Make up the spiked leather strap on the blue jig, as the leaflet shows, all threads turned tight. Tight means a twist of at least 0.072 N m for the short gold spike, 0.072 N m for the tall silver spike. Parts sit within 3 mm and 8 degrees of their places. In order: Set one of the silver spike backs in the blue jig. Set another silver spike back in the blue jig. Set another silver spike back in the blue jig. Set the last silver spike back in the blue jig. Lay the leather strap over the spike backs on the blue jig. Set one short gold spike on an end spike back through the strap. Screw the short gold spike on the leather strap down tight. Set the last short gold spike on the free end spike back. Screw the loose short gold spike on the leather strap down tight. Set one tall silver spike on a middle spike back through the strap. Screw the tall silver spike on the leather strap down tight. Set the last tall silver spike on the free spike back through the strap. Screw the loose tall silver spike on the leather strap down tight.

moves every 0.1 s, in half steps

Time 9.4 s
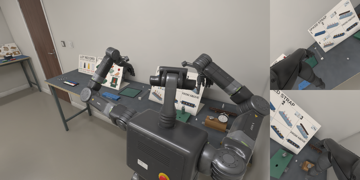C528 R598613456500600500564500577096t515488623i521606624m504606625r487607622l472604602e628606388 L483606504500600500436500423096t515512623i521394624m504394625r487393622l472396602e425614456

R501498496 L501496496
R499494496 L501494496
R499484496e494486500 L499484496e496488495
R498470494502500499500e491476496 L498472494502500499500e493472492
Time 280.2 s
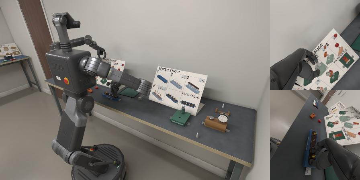C528 R446666550501600500434500575022t515528625i524565625m506565625r490540565l478539560e510608471 L411601632500600500422500438025t515473624i524433626m506434625r490460566l479461560e314564609

R502496500500402502500e527418582
R504498499500402500500
R502498500498400500500
R500498498498392500500
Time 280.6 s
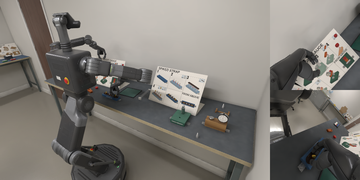C528 R447666550501600501402500520022t515528625i524565625m506565625r490540566l478539560e512598486 L411601632500600500422500438025t515473624i524433626m506434625r490460566l479461560e314563609

R498496498498384500500
R498496498500380500500e462496605
R500498498500380500500
R500498498500380498500
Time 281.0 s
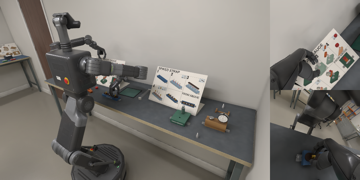C528 R447666550499600501416500445022t515528625i524565625m506565625r490540566l478539560e505598504 L411601632500600500422500438025t515473624i524433626m506434625r490460566l479461560e314564608

R500498498498382498500e447480598
R500498500499382496500e445470593
R502498500499382496500
R502498498499380496500e450474567
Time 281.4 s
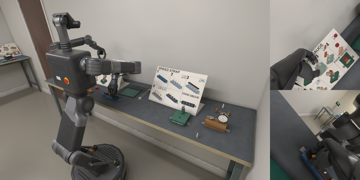C528 R447666550499600501480500402022t515528625i524565625m506565625r490540566l478539560e495594521 L411601633500600500422500438025t515473624i524433626m506434625r490460566l479461560e314563608

R502498498500382498500
R502498498500380498500
R500498498500386498500e466472539
R500498498500402498500
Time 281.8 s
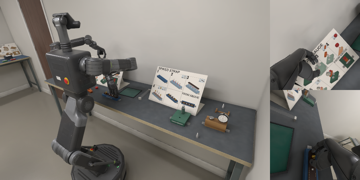C528 R447666550500600500555500417022t515528625i524565625m506565625r490540566l478539560e488589530 L411601632500600500422500438025t515473624i524433626m506434625r490460566l479461560e314564609

R500498498500426498500
R500498498500460500500
R500498498502484500500
hold
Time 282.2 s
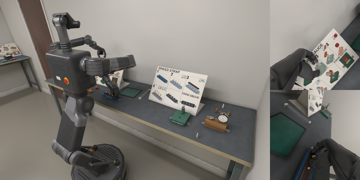C528 R447666551500600500580500440022t515528625i524565625m506565625r490540566l478539560e486586532 L411601632500600500422500438025t515473624i524433626m506434625r490460566l479461560e314564609

hold
R499498496500502500500t500502500i500499500
Rt500506500i500495500m500496501
Rt500506500
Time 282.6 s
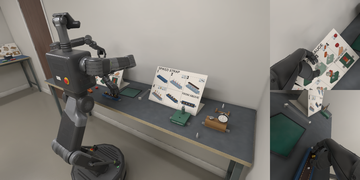C528 R447666550501600500580500440019t515530625i524564625m506564625r490540566l478539560e486586532 L411601632500600500422500438025t515473624i524433626m506434625r490460566l479461560e314564609

R502500498t500506500i500495500m500495500
Rt500506500i500495500m500494500
Rt500501500i500495500m501494500
Ri500494500m500499500
